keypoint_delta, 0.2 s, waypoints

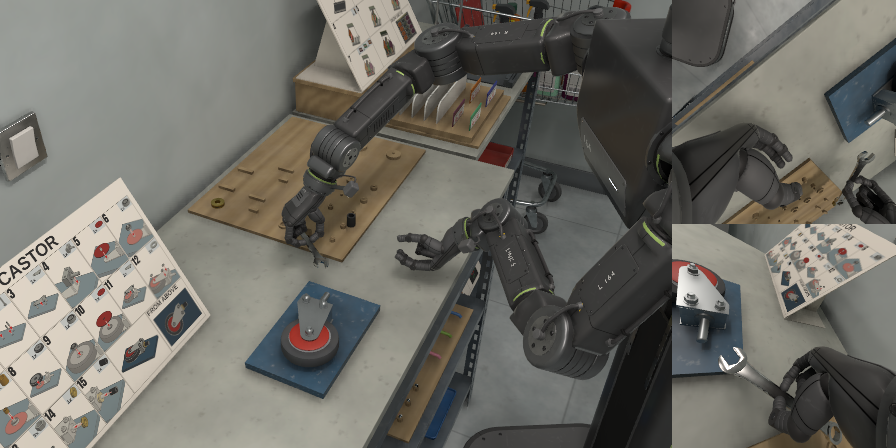R -57 877 1080, 16 99 -3, -92 14 -36, 2, tips 15 27 92, 16 46 91, 5 38 53, -9 36 47, -19 35 43. L 127 866 1056, -94 0 35, 0 -100 -1, 26, tips 13 -20 104, 20 -58 105, 5 -59 105, -8 -34 55, -18 -33 50. Base. Camera 938, 0 61 79, 100 0 0

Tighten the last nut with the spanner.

R515494493507498490514499499t501510495i501495498m500500500r500500500l500500500 L488501503500495499500504499t500500500i500500500m500500500r500500500l501500499 B500500500
